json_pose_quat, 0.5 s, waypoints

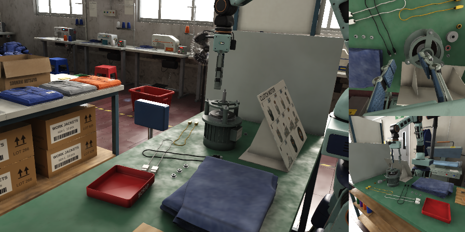R 512 -38 288, 1 0 -100, 34 -94 0, 60. Base. Camera 64 1067 520, 48 -82 -31, -86 -51 5
{"arm": {"position": [0.512, -0.038, 0.288], "rotation": [0.000, -0.985, -0.172, -0.003], "gripper": 0.060}, "base": [0.000, 0.000, 0.000]}

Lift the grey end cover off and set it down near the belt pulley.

{"arm": {"position": [0.507, -0.108, 0.282], "rotation": [0.000, -1.000, -0.012, -0.002]}}
